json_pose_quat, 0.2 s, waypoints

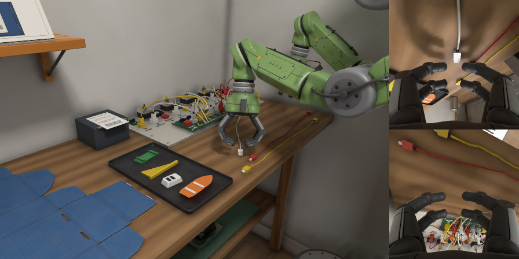R 404 -183 89, 12 12 -99, -34 94 7, 27, tips 19 -21 130, 18 22 131, -18 21 131, -18 -21 130. L 359 187 35, -16 23 -96, -83 -56 0, 24, tips 19 20 131, 18 -20 130, -18 -20 130, -18 20 130. Base. Camera -28 831 416, 60 -69 -41, -75 -66 1
{"right": {"position": [0.404, -0.183, 0.089], "rotation": [0.070, -0.169, 0.982, 0.048], "gripper": 0.027, "thumb": [0.019, -0.021, 0.130], "index": [0.018, 0.022, 0.131], "middle": [-0.018, 0.021, 0.131], "ring": [-0.018, -0.021, 0.130]}, "left": {"position": [0.359, 0.187, 0.035], "rotation": [0.067, -0.876, 0.462, 0.124], "gripper": 0.024, "thumb": [0.019, 0.020, 0.131], "index": [0.018, -0.020, 0.130], "middle": [-0.018, -0.020, 0.130], "ring": [-0.018, 0.020, 0.130]}, "base": [0.000, 0.000, 0.000]}

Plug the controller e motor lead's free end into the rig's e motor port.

{"right": {"position": [0.403, -0.183, 0.089], "ring": [-0.018, -0.022, 0.130]}, "left": {"position": [0.353, 0.187, 0.034], "rotation": [0.065, -0.876, 0.462, 0.126], "middle": [-0.018, -0.020, 0.131]}}
